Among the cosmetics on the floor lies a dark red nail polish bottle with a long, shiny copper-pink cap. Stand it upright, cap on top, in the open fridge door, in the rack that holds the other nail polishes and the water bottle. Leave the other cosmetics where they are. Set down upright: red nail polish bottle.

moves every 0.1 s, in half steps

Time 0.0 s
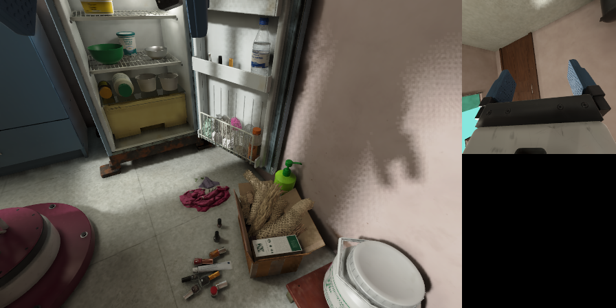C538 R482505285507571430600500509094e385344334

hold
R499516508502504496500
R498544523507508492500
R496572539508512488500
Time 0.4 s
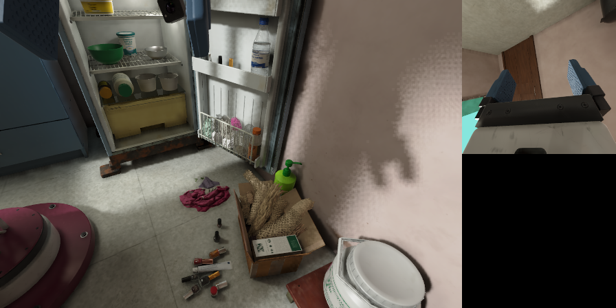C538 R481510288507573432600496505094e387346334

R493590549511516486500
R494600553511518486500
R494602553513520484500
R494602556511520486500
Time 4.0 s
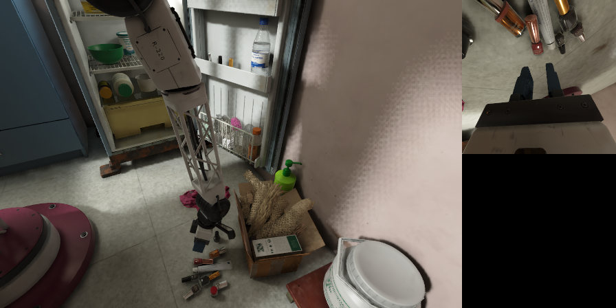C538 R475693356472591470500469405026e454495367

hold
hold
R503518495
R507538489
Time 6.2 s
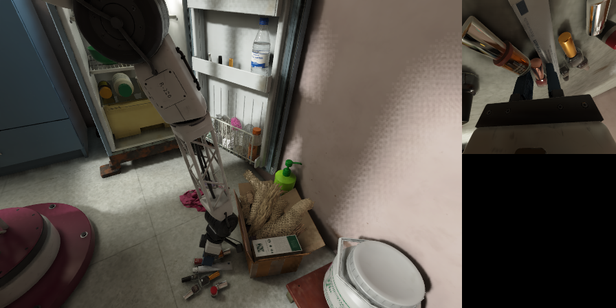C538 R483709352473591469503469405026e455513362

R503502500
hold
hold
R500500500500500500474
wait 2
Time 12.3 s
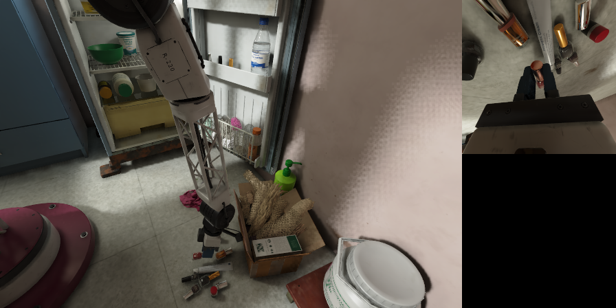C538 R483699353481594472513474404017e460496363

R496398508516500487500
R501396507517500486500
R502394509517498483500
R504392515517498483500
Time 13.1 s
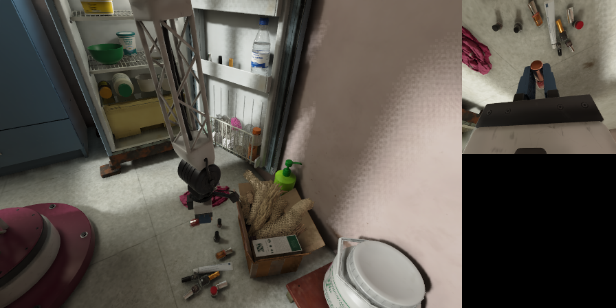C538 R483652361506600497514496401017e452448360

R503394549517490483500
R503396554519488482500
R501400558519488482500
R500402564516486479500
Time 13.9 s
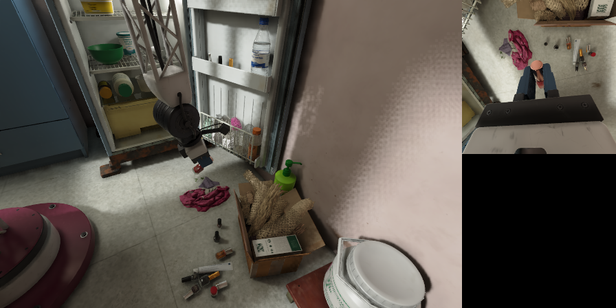C538 R484610386535591523534510407017e438411370

R502412578515484470500
R503412580515482470500
R504412582515482470500
R505414583515482470500
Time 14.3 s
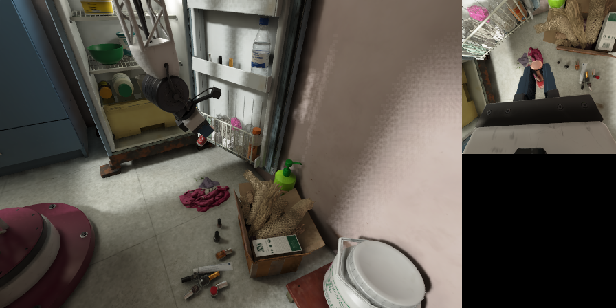C538 R484592403550579536547510412017e427399377

R508414583515482470500
R511414584515482470500
R512416585516482472500
R515418585517482471500
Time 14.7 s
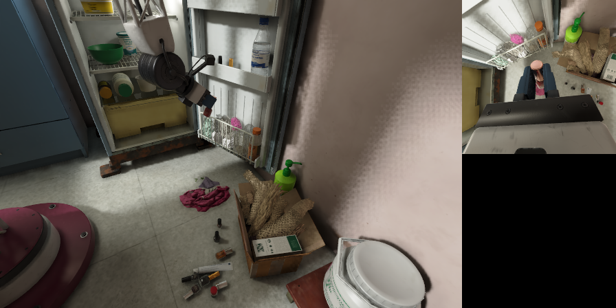C538 R486574420559563550560507420017e419391383

R521418586517482471500
R525420585516484472500
R532422587516484472500
R536426586516484472500
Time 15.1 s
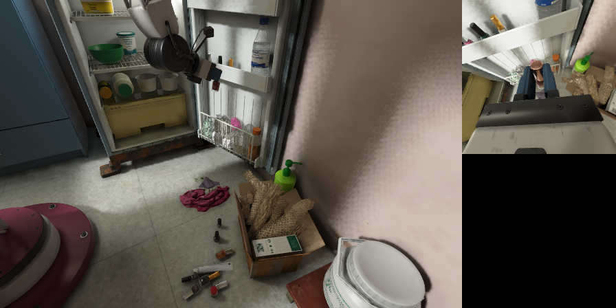C538 R491557438564544564570503429017e413387388

R541434585516486472500
R543444576514488479500
R539460561508492488500
R530474540503496495500
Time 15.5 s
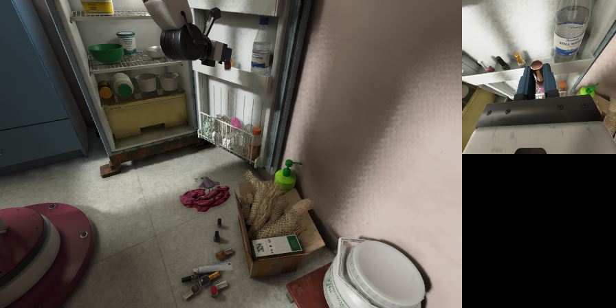C538 R500545454563528572576498435017e412388393

R515488519
hold
hold
R515500519
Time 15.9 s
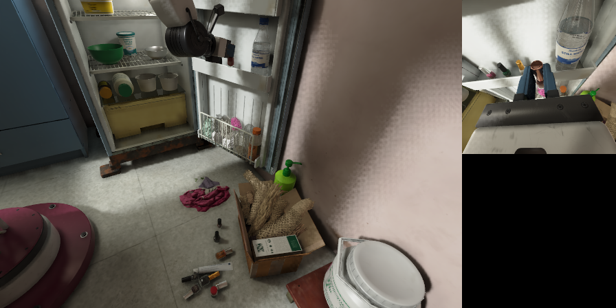C538 R502544457563527573576497435017e412388394

R533500540
R547500558
R550504562
R549520561
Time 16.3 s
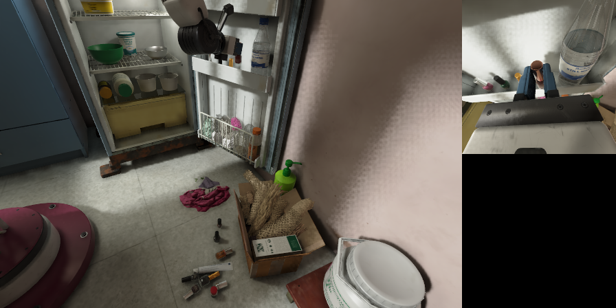C538 R510544467563527573576497435017e415391400

R540538553
R526550535500498500500
R514554517
R507548505
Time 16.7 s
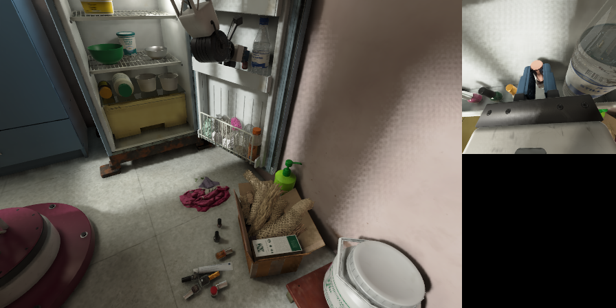C538 R516553475562527573577497436017e420401405

R501538502
R501524502
R500516500
hold
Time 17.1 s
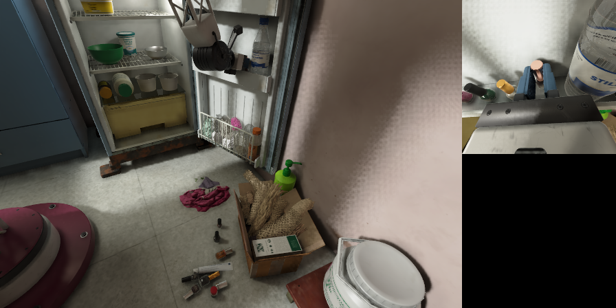C538 R517559476562527573577497436017e422406406

hold
R499504498500500500522
hold
hold
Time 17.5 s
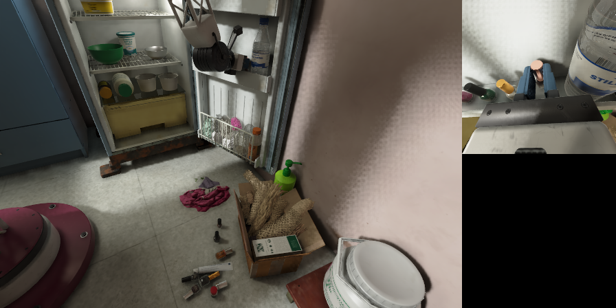C538 R517559475562526574577498436017e423406406

hold
R500500500
hold
R491492489
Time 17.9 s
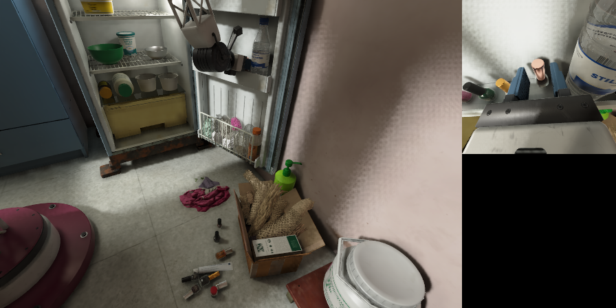C538 R517559475562527573577498436039e423407406

R475480472
R458468452
R446456436
R438452427
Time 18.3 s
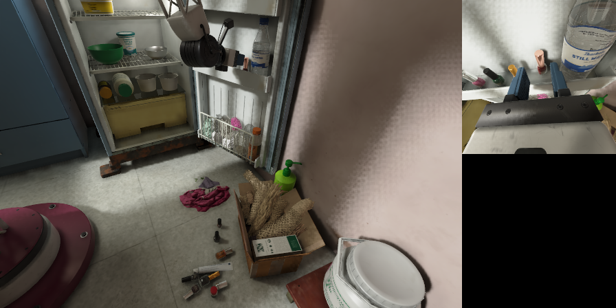C538 R509553466562527573577497436039e418398401

R436450424
R439452428
R444458437
R461472455
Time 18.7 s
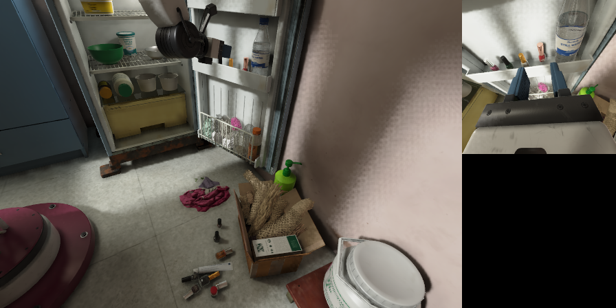C538 R495543450562527573577498436039e410386391

R482486478
hold
hold
hold
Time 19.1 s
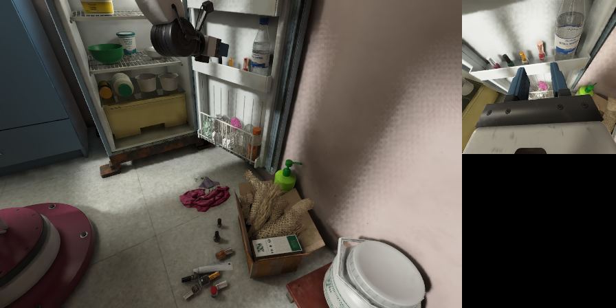C538 R494542449562527573577498436039e409383389

hold
hold
hold
hold
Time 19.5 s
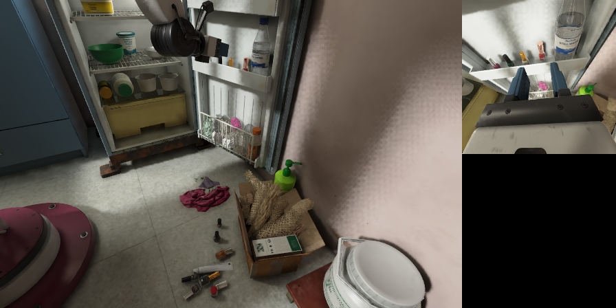C538 R494542449562527573577498436039e409383389

done
